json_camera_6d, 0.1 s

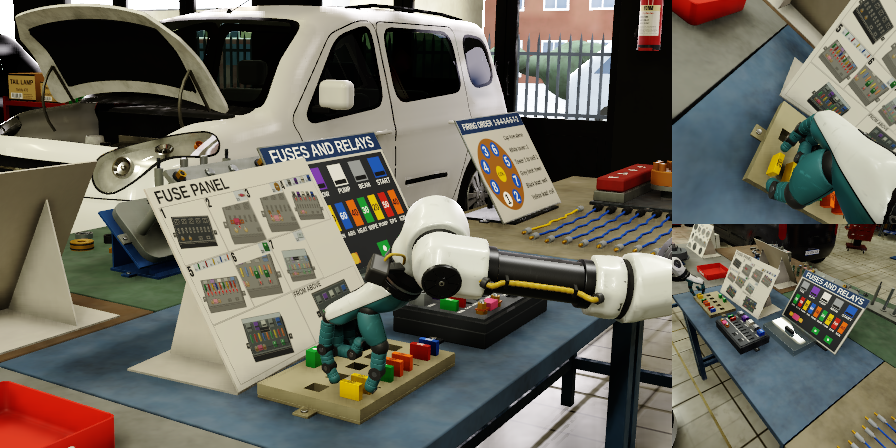R 20 193 1157, -1 98 19, -83 -11 54, 24, tips 15 20 124, 15 74 125, 6 43 74, -10 40 66, -21 39 60. Base. Camera 457, 1 -98 -19
{"arm": {"position": [0.020, 0.193, 1.157], "rotation": [-0.555, 0.152, -0.817, -0.831, -0.112, 0.544], "gripper": 0.024, "thumb": [0.015, 0.020, 0.124], "index": [0.015, 0.074, 0.125], "middle": [0.006, 0.043, 0.074], "ring": [-0.010, 0.040, 0.066], "little": [-0.021, 0.039, 0.060]}, "base": [0.000, 0.000, 0.000]}

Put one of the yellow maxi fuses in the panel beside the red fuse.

{"arm": {"position": [0.020, 0.196, 1.157], "rotation": [-0.555, 0.152, -0.818, -0.832, -0.112, 0.544], "gripper": 0.019, "thumb": [0.015, 0.024, 0.124], "index": [0.015, 0.069, 0.125], "middle": [0.006, 0.043, 0.075], "ring": [-0.010, 0.040, 0.066], "little": [-0.021, 0.039, 0.060]}, "base": [0.000, 0.000, 0.000]}
